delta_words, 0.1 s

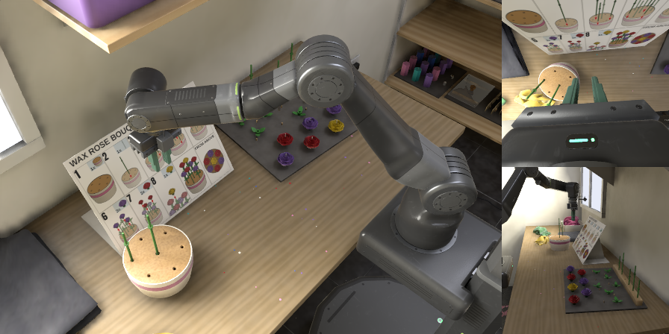R -217 903 797, 0 100 0, 69 0 72, 24. Base. Camera 1988, 0 76 65, 100 0 0

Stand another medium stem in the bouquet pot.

R right 22 up 7 away 51 tipaway 0 B500500500
